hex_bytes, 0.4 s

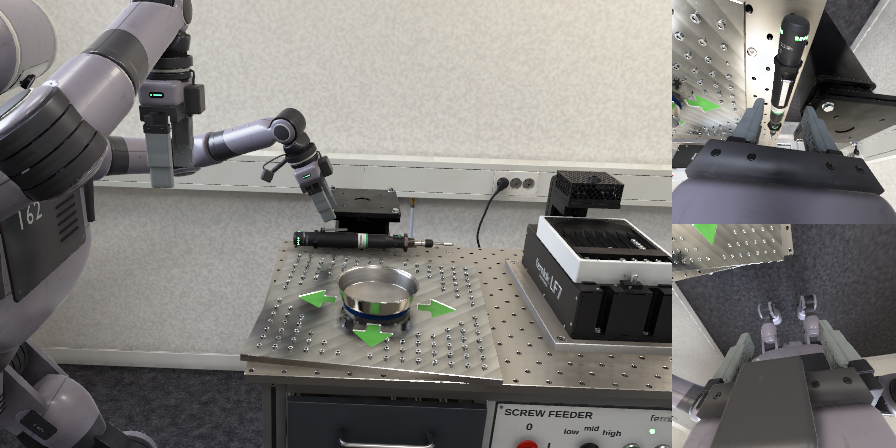R -220 224 780, 0 100 0, -2 0 -100, 94. L -3 433 1209, 43 90 8, 3 -10 99, 53. Camera 526, 1 36 93, 100 -3 0

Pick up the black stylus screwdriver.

80180180080080080100075D7BDAA77FC8997FB6CF
